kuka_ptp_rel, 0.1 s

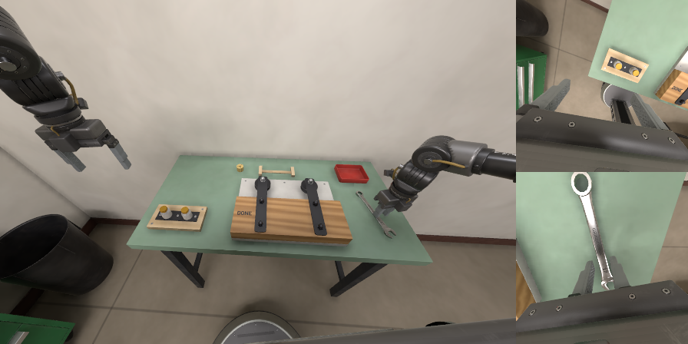R joints 99 65 -119 99 -69 1 117, 454 -500 885, 0 0 -100, 11 -99 0, 29. L joints -41 139 45 101 -74 33 140, 505 383 1145, 0 0 -100, 0 -100 0, 110. Torso joints 755. Base. Camera 132 -7 1454, 71 -5 -70, -7 -100 0

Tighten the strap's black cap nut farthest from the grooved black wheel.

R: PTP_REL {A1 5.26, A2 0.12, A3 -1.74, A4 1.55, A5 -2.56, A6 2.24, A7 1.02}
L: PTP_REL {A1 0.17, A2 0.12, A3 -0.01, A4 -0.18, A5 -0.16, A6 0.24, A7 -0.16}
SET_torso({t1 -1.9})
